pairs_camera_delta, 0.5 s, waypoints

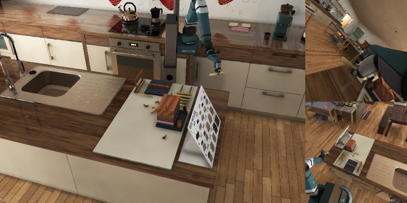R 469 -209 2014, 12 98 17, 21 14 -97, 5, tips 15 32 124, 16 57 125, 7 45 62. Base. Camera 1227, -2 -81 -59

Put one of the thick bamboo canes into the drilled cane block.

position x=-1 y=+0 z=-1 grip=-5 thumb thumb_x=+1 thumb_y=+10 thumb_z=-3 index index_x=+2 index_y=-9 index_z=-3 middle middle_x=+0 middle_y=+0 middle_z=+0 | base forward=-48 left=-1 turn_left=+2.2
